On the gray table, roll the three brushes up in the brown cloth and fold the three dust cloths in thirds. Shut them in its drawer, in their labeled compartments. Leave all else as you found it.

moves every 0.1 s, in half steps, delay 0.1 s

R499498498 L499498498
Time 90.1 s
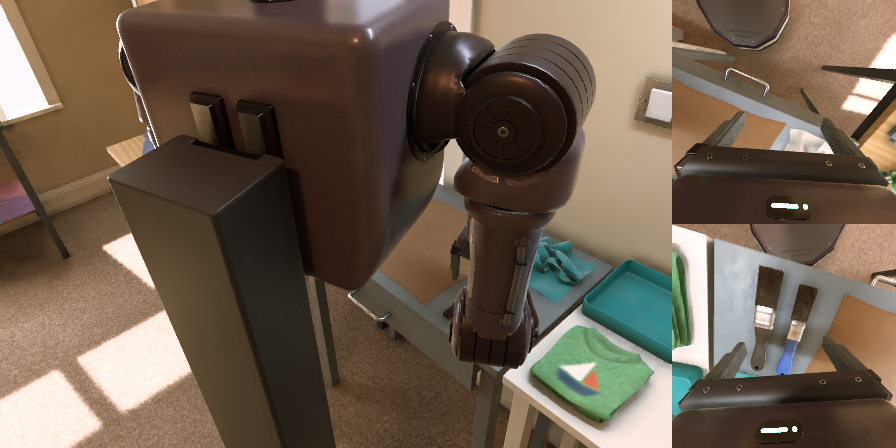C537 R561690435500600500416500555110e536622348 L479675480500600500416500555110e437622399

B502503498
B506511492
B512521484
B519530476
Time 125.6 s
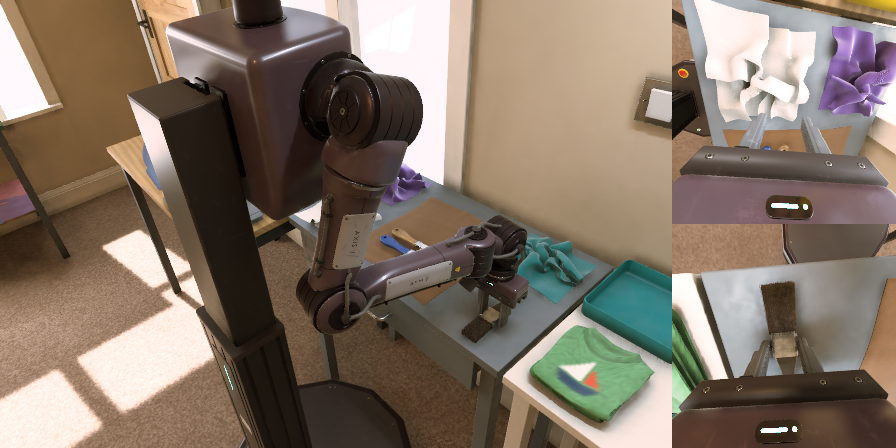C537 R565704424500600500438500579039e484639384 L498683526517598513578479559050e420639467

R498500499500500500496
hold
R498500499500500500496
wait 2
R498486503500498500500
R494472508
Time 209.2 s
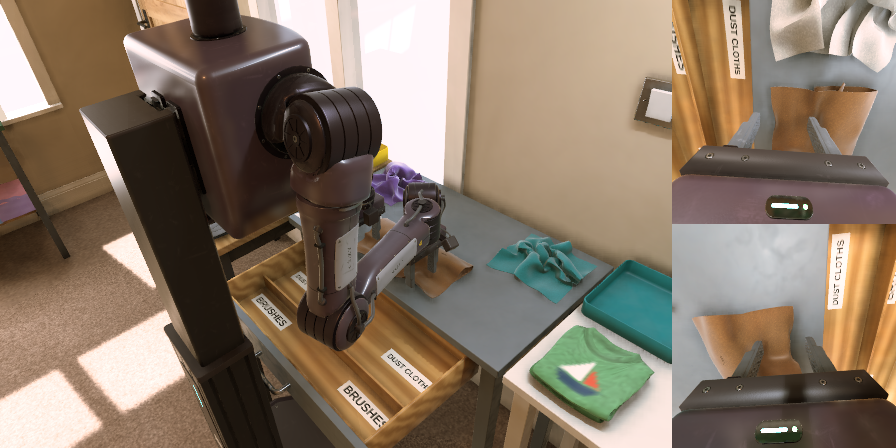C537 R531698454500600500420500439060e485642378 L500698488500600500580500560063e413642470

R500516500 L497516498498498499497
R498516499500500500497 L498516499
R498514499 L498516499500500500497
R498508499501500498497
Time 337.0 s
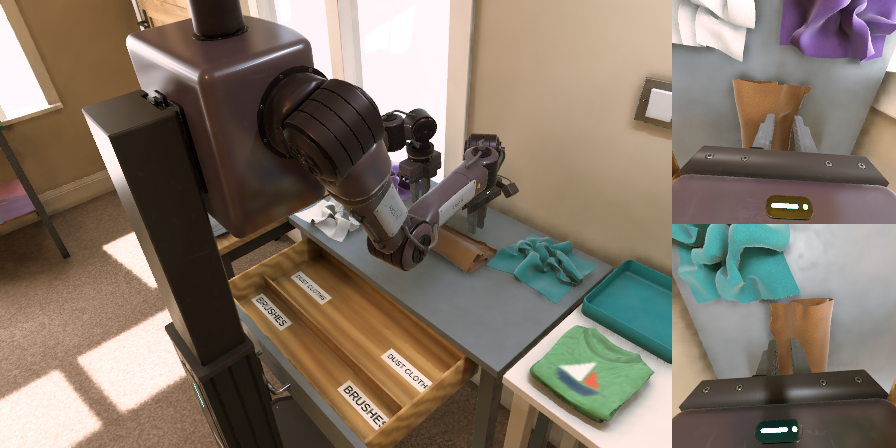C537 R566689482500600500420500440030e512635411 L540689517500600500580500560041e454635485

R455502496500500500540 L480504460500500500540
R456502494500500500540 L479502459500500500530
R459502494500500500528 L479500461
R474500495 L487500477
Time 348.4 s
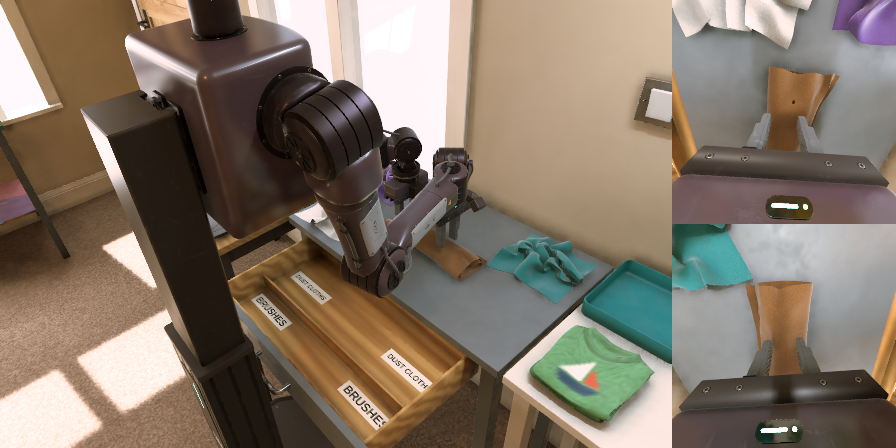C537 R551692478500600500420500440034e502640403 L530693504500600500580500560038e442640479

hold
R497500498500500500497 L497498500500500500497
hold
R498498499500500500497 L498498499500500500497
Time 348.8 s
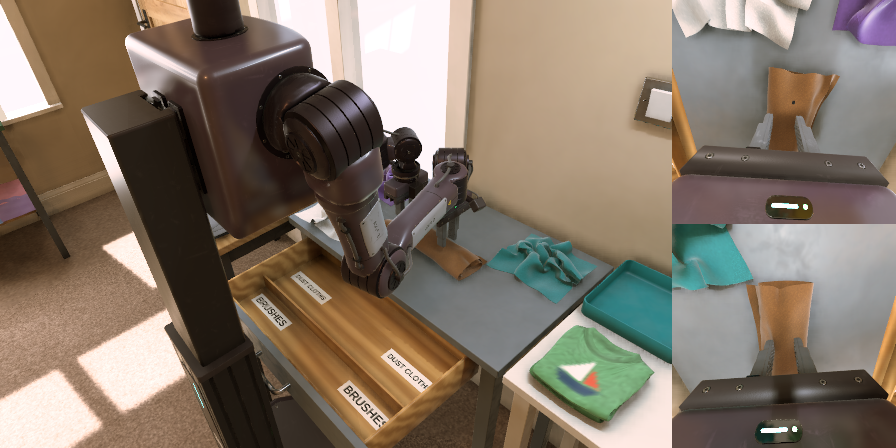C537 R551693478500600500420500440028e502640402 L530693504500600500580500560032e442640479

hold
R498498499500500500497 L498498499500500500497
hold
R498498499500500500497 L498498499500500500497
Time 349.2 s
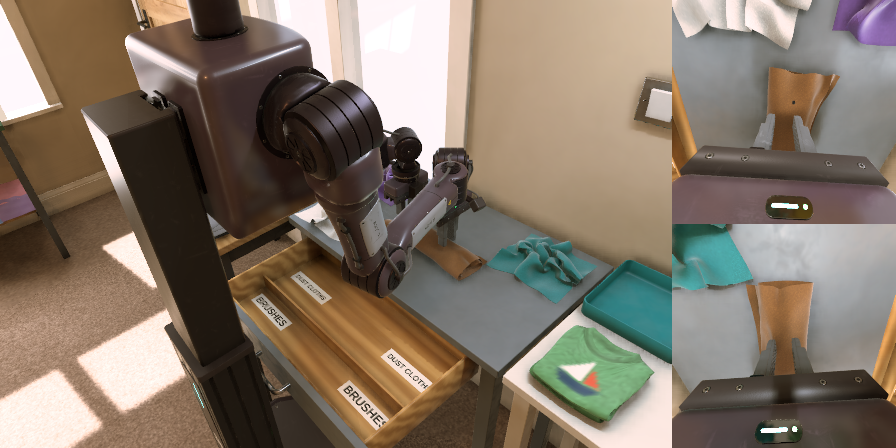C537 R551692478500600500420500440022e502640402 L530692504500600500580500560026e442640479

hold
R498498499500500500497 L498498499500500500497
hold
R498500499500500500497 L498500499501500498497
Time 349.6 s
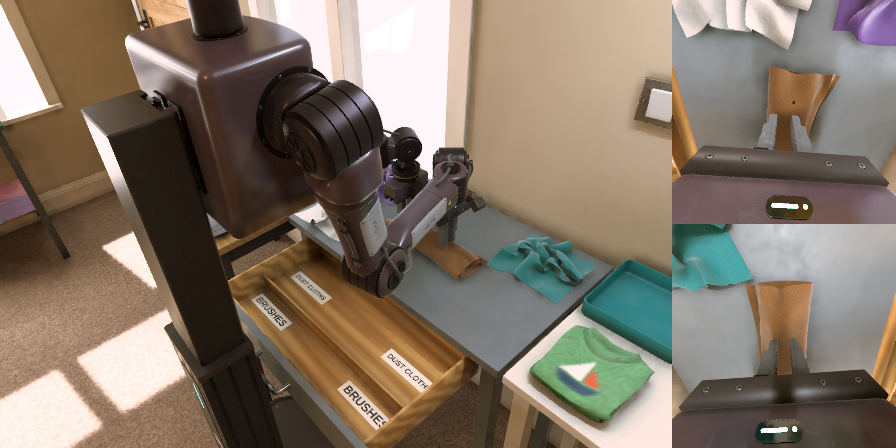C537 R551692478500600500420500440016e502640402 L530692504500600500580500560020e442640479

hold
R498498499500500500497 L498498499500500500497
hold
R498498499501500498497 L498498499500500500497
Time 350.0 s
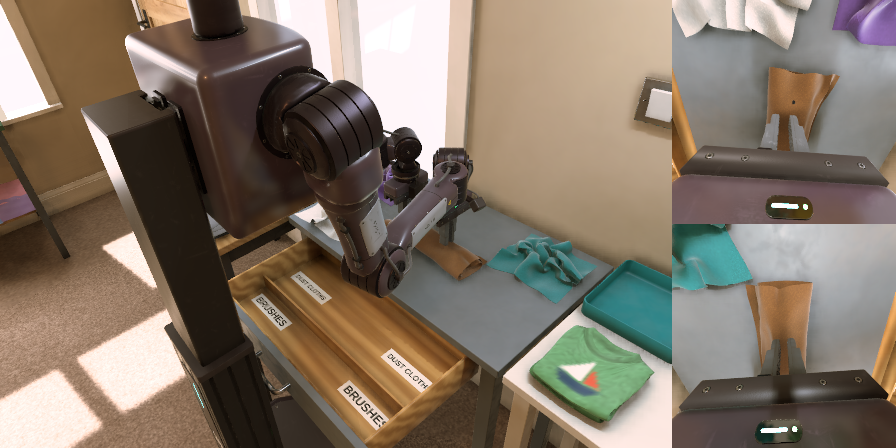C537 R551692478500600500420500440010e502640402 L530692504500600501580499560014e442640479

hold
R498500499500500500497 L498500499500500500497
hold
R498498499500500500540 L500498500500500500540
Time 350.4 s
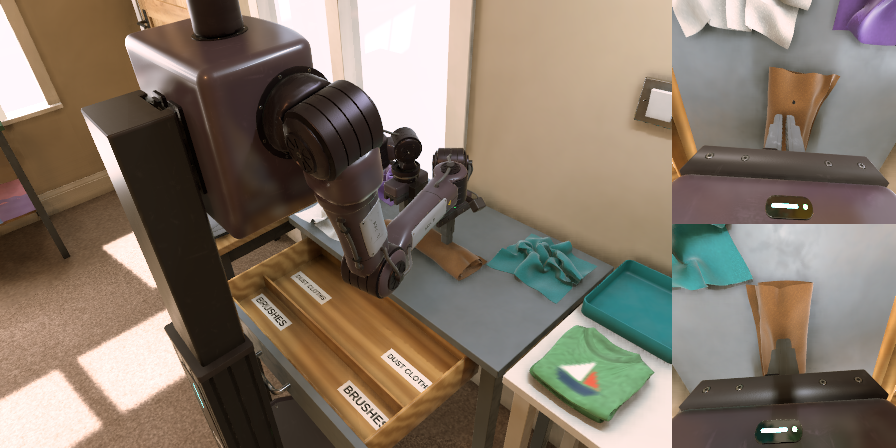C537 R551693478500600500420500440000e502640402 L530693504500600500580500560005e442640479

R498498499500500500540 L500498500500500500540
R496498499500500500540 L498496499500500500540
R496496499500500500540 L498496499500500500540
R496496499500500500540 L500498500500500500540
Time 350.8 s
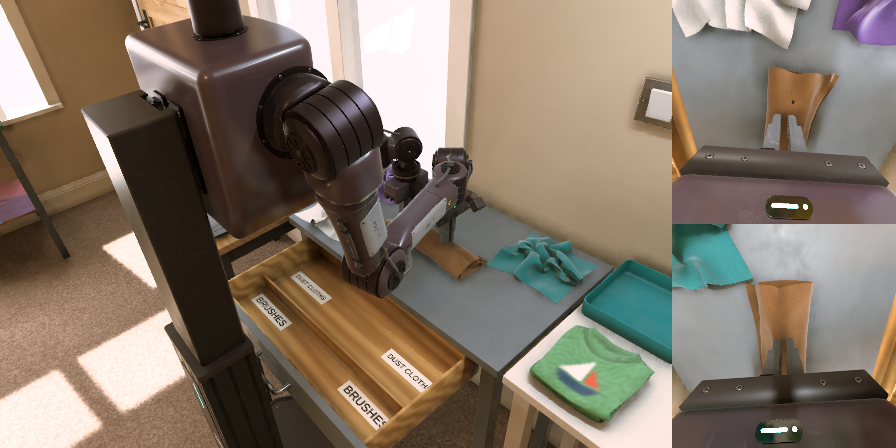C537 R550692478500600500420500440013e502640402 L530692504500600500580500560016e443640479

R496496499500500500540 L500498500500500500540
R496498499500500500540 L500496500500500500540
R497498500500500500539 L500496500500500500536
R497498500
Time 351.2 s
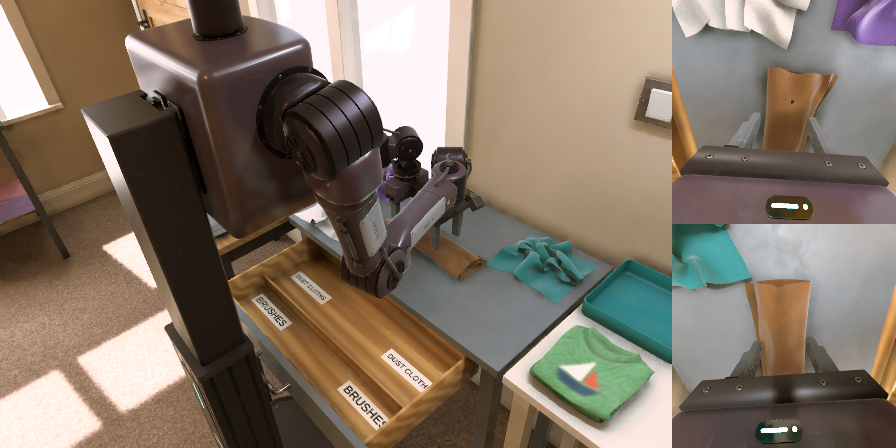C537 R550692478500600500420500440071e502640402 L530692504500600500580500560074e443640479

R494496501 L500498497
L500496497
hold
L500498500
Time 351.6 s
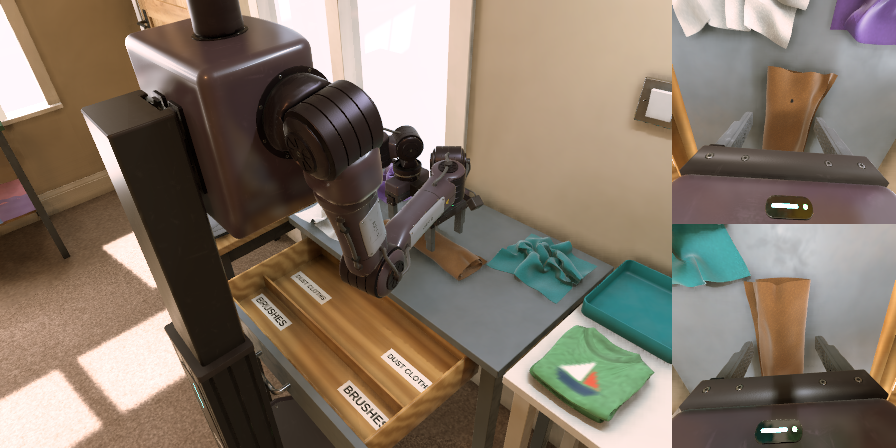C537 R549692478500600500420500440088e501640402 L530692504500600500580500560088e443640479

hold
R498498499
hold
R498502499 L497502498
R498508499 L497508498
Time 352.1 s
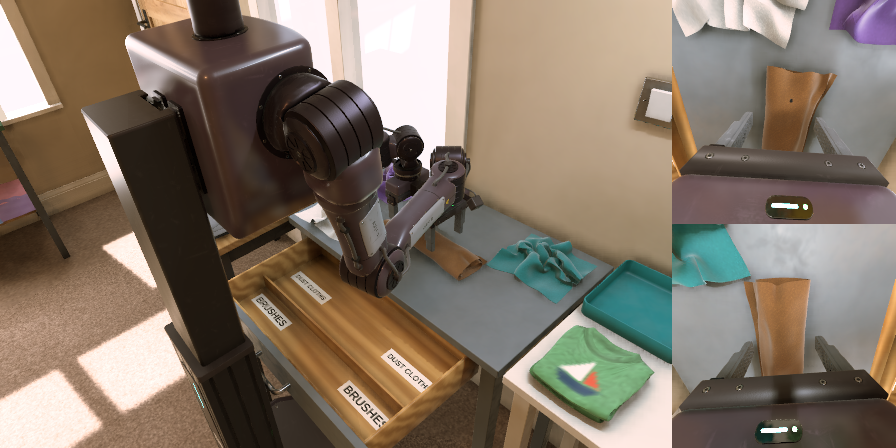C537 R549692478500600500420500440088e501640402 L531692504500600500580500560088e444640479

R498510499 L498512499
R498510499 L500510500
R501510498 L499508502
R501510498 L497510500
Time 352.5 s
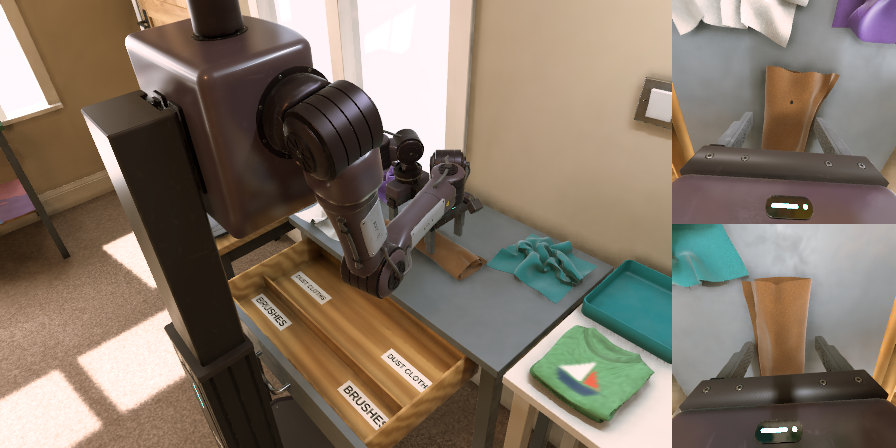C537 R549694478500600500420500440088e502640402 L531694504500600500580500560088e443640480

R498510499 L498510499
R498508499 L498510499
R500508497 L498510499
R498510499 L498510499
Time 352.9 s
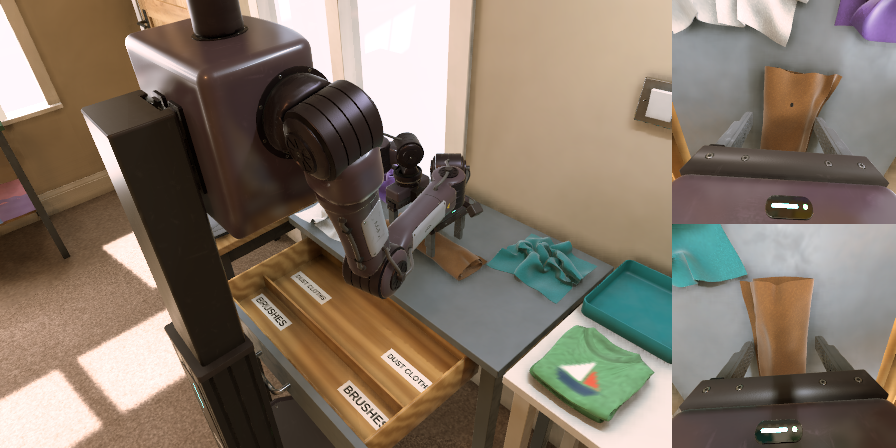C537 R550697478500600500420500440088e503640402 L531697504500600500580500560088e443640480

R498510499 L498510499
R498510499 L498510499500500497500
R498510499 L498510499
R498510499 L498508499500500500500
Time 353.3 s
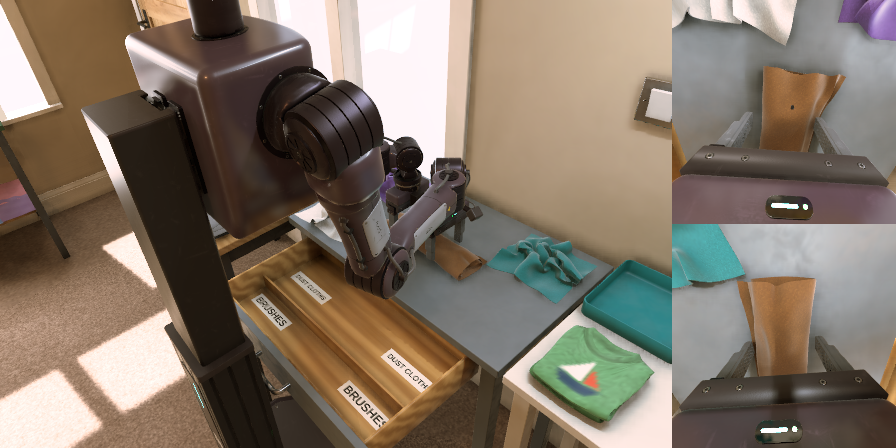C537 R550699478500600500420500440088e504640401 L530700504501600500580499560088e443640480

R500508500 L498508499
R500508500 L498510499
R500510500 L498510499
R498510499 L498510499
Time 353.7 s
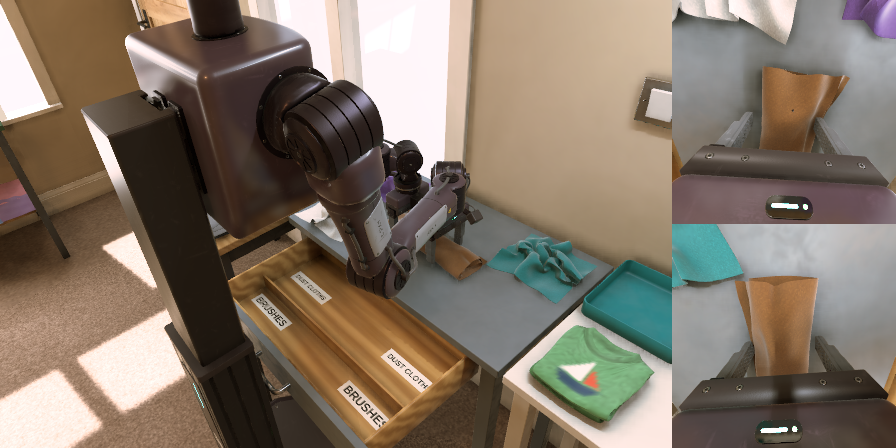C537 R550701478500600500420500440088e504640401 L531702504500600500580500560089e443640480

R498510499 L498512499
R498508499 L497512498
hold
hold
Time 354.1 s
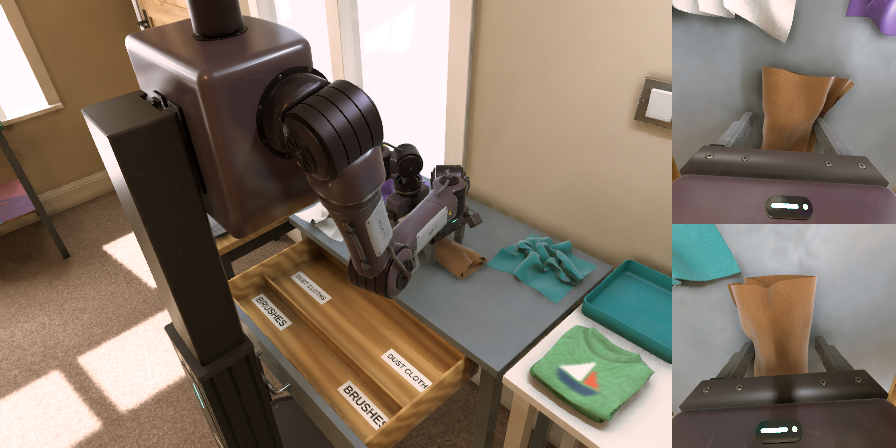C537 R550704478500600500420500440088e505640401 L531704504501600500580499560089e443640481

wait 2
R498500499500500500495 L498500499500500500495
hold
L498500499499500502495
hold
R500498497498500499495 L498500499500500500495
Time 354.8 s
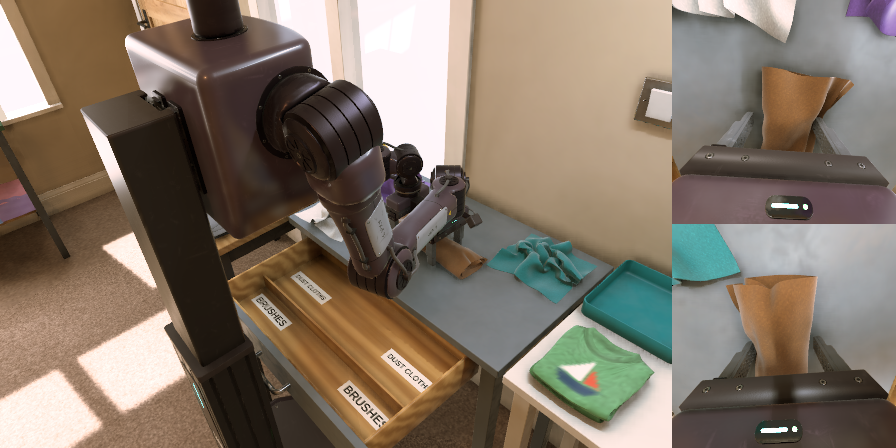C537 R550704478500600500420500440083e505640401 L531704504500600500580500560084e443640481

L496500499500500500495
R498498499500500500495 L496500499500500500495
L498500499499500502495
R498500499500500500495 L498500499499500502495
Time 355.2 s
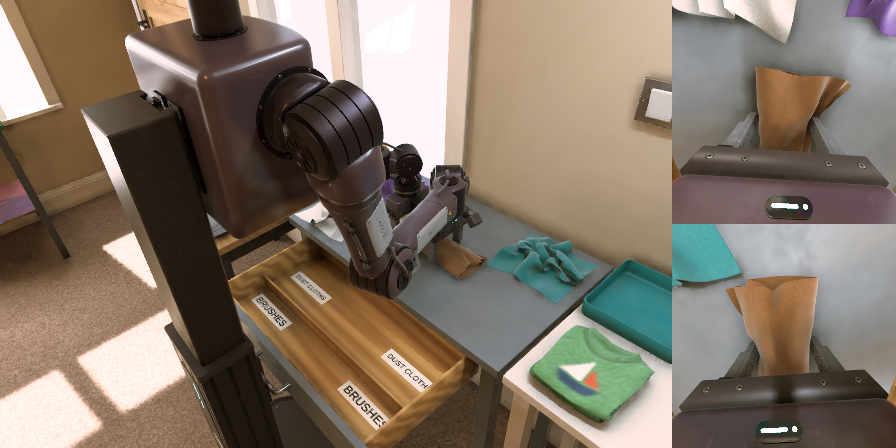C537 R550703478500600500420500440073e505640401 L531704504501600500580499560074e443640481

R498500499 L498500499500500500495
R498498499500500500495 L498500499500500500495
L497500498500500500495
R498498499500500500495 L497500498500500500495
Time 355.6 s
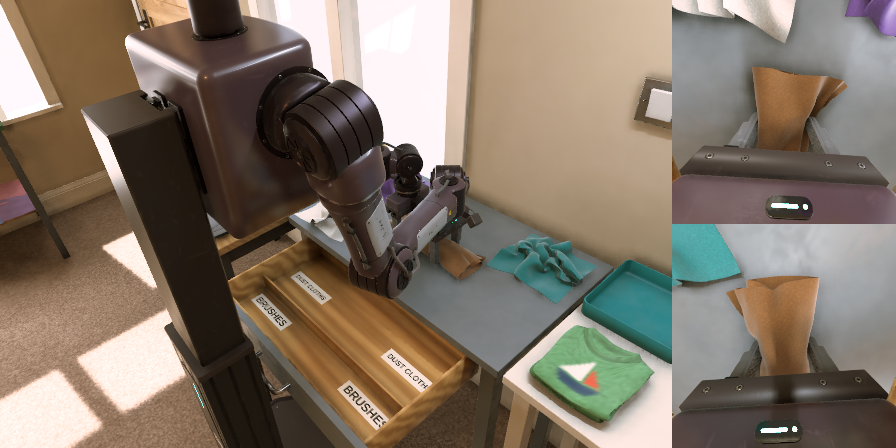C537 R550704478500600500420500440064e505640401 L531703504501600500580499560065e443640481

L498500499499500502495
R498500499500500500495 L498500499499500502495
hold
R498498499500500500495 L498502499500498500495
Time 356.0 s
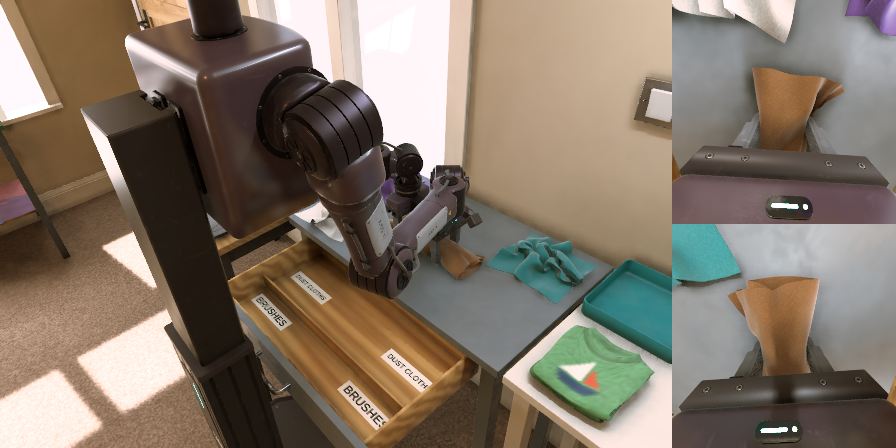C537 R550704478500600500420500440056e505640401 L531703504501600500580500560060e443640481

L498502499500498500495
R498500499500500500495 L497500500500500500504
hold
R498498499500500500504 L498500499499498502500
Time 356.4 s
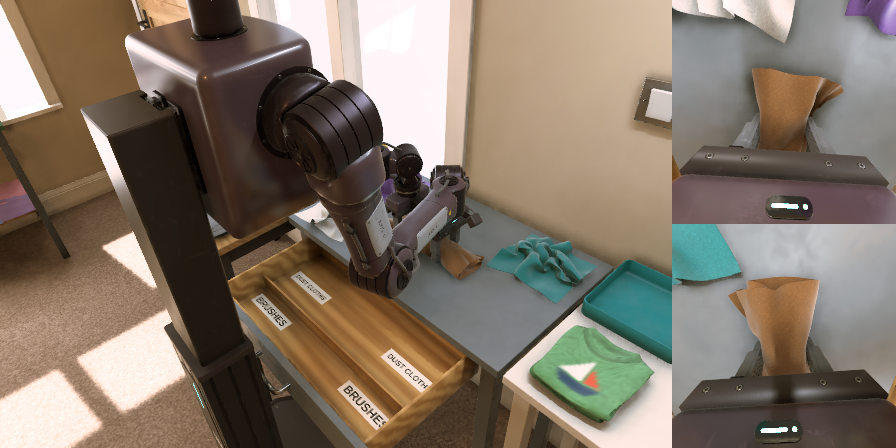C537 R550704478500600500421500439054e505640401 L531703504501600500580499560059e443640481

hold
R498500499
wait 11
R498496499500502500500 L498498499
R498494499 L498496499
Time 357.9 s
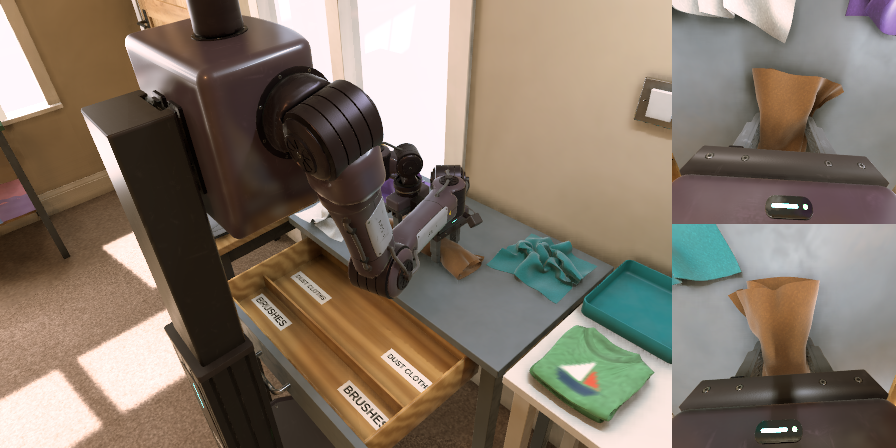C537 R550703478500600500421500439054e505640401 L531703504501600500580500560059e443640481

R498492499 L498492499
R498490499 L497490500
R498488499 L497492500
R497490498500502500500 L497492498
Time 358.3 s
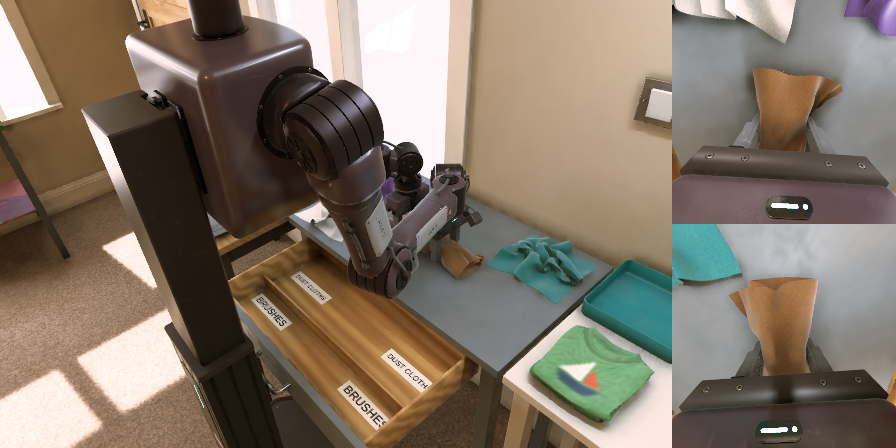C537 R550702478500600500420500439054e505640401 L531702504500600500580500560059e443640480

R492490494 L492490494
R486490489 L484490491
R481490488 L481490488
R481490485 L480490487
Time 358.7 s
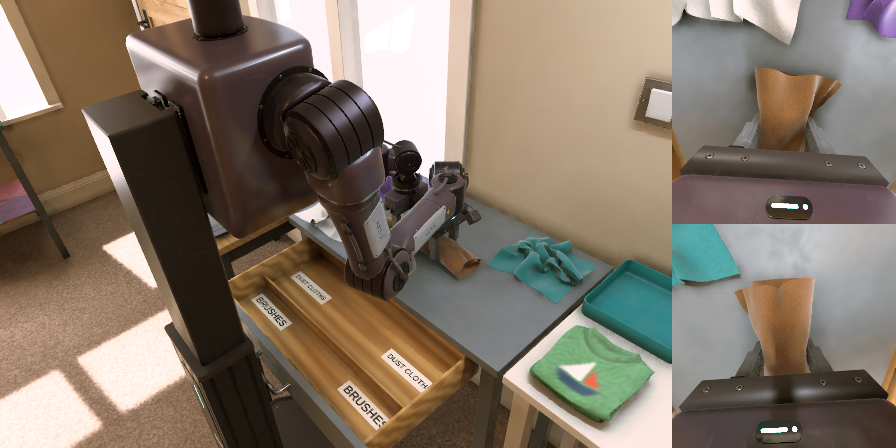C537 R548700477500600500420500440049e502641399 L529701503501600500580499560053e440641479

R483492487500500500495 L484492488500498503495
R484492488500500500500 L484494488
R490494493 L489494492
hold
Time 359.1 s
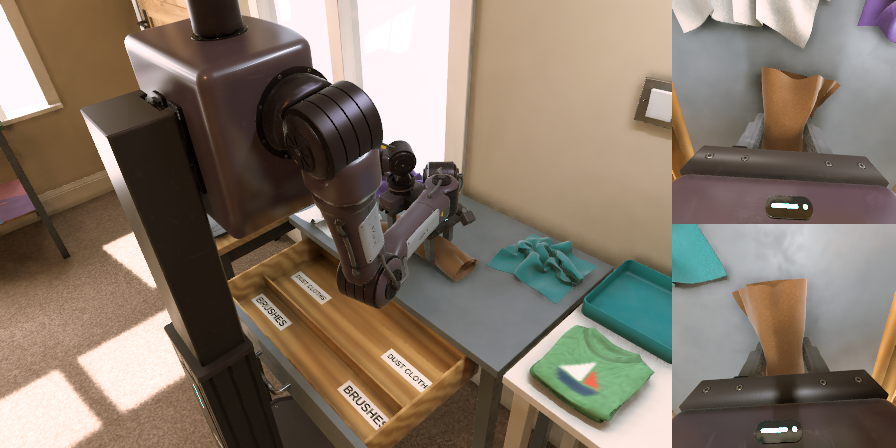C537 R545699475500600500420500440049e500641397 L526699501500600500579500561053e438641478

hold
R498500499500500500495 L500500500500500500495
hold
R498504499500500500495 L498502499500500500495
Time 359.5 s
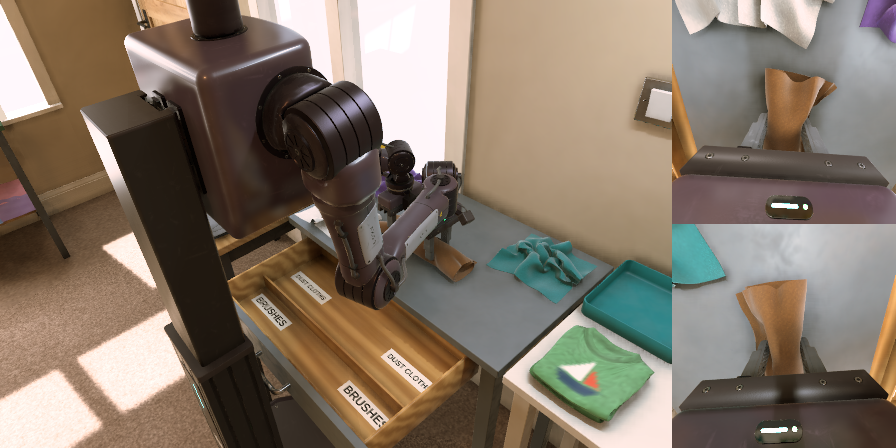C537 R544698474500600500420500440042e499641397 L525699500500600500579500561046e438641478

hold
R500504500500500500495
hold
R500504500500500500495 L498502499499500502495
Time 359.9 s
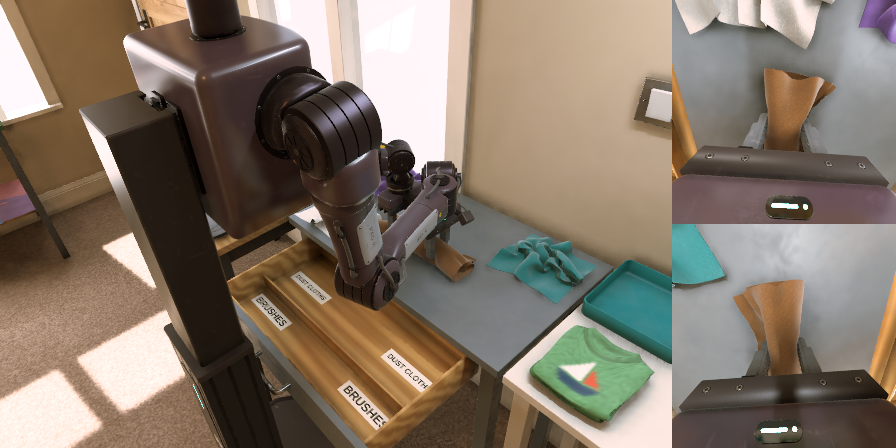C537 R544698474500600500420500440036e499641397 L525698500500600500579500561044e438641478

hold
R500502500500502500495 L497504498
hold
R499502502500500500495 L497504498500500500495 B499500500
